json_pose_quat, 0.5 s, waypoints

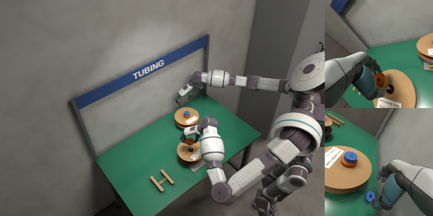R 886 -215 115, 4 0 -100, 65 76 3, 69, tips 21 13 153, 34 102 154, 9 103 154. L 622 202 205, 2 1 -100, -94 -33 -2, 47, tips 21 -24 153, 34 -92 154, 8 -90 154. Base. Camera 90 1299 1746, 40 -59 -70, -86 -50 -7
{"right": {"position": [0.886, -0.215, 0.115], "rotation": [0.019, 0.346, 0.938, 0.009], "gripper": 0.069, "thumb": [0.021, 0.013, 0.153], "index": [0.034, 0.102, 0.154], "middle": [0.009, 0.103, 0.154]}, "left": {"position": [0.622, 0.202, 0.205], "rotation": [0.010, -0.816, 0.578, -0.006], "gripper": 0.047, "thumb": [0.021, -0.024, 0.153], "index": [0.034, -0.092, 0.154], "middle": [0.008, -0.090, 0.154]}, "base": [0.000, 0.000, 0.000]}

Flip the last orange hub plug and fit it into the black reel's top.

{"right": {"position": [0.887, -0.218, 0.086], "rotation": [-0.001, 0.346, 0.938, 0.001], "thumb": [0.021, 0.014, 0.153], "index": [0.034, 0.103, 0.154]}, "left": {"position": [0.621, 0.205, 0.200], "rotation": [0.008, -0.816, 0.578, -0.005], "gripper": 0.032, "thumb": [0.023, -0.043, 0.149], "index": [0.032, -0.080, 0.152], "middle": [0.008, -0.081, 0.152]}}
